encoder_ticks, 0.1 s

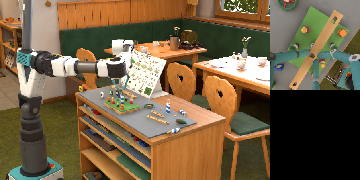R joints 104 69 -87 108 -89 96 51, 496 -311 900, 5 -3 -100, -98 20 -5, 17, tips 0 -21 199, 9 8 197, -9 8 197. Torso joints 243. Base. Camera -986 -1862 1628, 68 66 -32, 69 -72 0
3226,2831,1064,3280,1039,3145,2627,17,0,-21,199,9,8,197,-9,8,197,243,0,0,2048

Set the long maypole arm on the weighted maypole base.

3218,2833,1061,3281,1033,3136,2626,3,0,-12,197,7,4,195,-7,4,196,243,0,0,2048
